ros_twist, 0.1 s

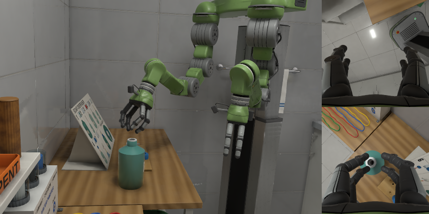R 585 83 1007, 48 22 -85, 42 -91 -1, 27, tips 19 -22 147, 18 21 147, -18 22 147, -18 -22 147. L 319 352 986, 8 0 -100, -67 -74 -5, 126, tips 18 74 147, 18 -74 147, -18 -74 147, -18 74 147. Base. Camera 991 1092 1308, -46 -87 -20, -89 46 5

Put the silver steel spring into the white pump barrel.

right_twist: {linear: {x: -0.083, y: -0.211, z: -0.110}, angular: {x: -0.02, y: 0.00, z: -0.72}}
right_gripper: {position: 0.027}
right_thumb: {thumb_x: 0.000, thumb_y: 0.000, thumb_z: 0.000}
right_index: {index_x: 0.000, index_y: 0.000, index_z: 0.000}
right_middle: {middle_x: 0.000, middle_y: 0.000, middle_z: 0.000}
right_ring: {ring_x: 0.000, ring_y: 0.000, ring_z: 0.000}
left_twist: {linear: {x: 0.000, y: 0.000, z: 0.000}, angular: {x: 0.00, y: 0.00, z: 0.00}}
left_gripper: {position: 0.126}
left_thumb: {thumb_x: 0.000, thumb_y: 0.000, thumb_z: 0.000}
left_index: {index_x: 0.000, index_y: 0.000, index_z: 0.000}
left_middle: {middle_x: 0.000, middle_y: 0.000, middle_z: 0.000}
left_ring: {ring_x: 0.000, ring_y: 0.000, ring_z: 0.000}
cmd_vel: {linear: {x: 0.000, y: 0.000}, angular: {z: 0.00}}
